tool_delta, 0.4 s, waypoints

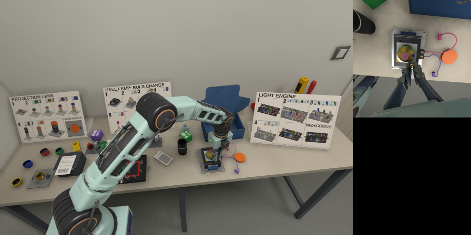R 163 817 573, 0 100 0, 91 0 42, 7. Base. Camera 896, -4 68 73, 100 5 0

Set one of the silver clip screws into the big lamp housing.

R499500511500500500493 B500500500
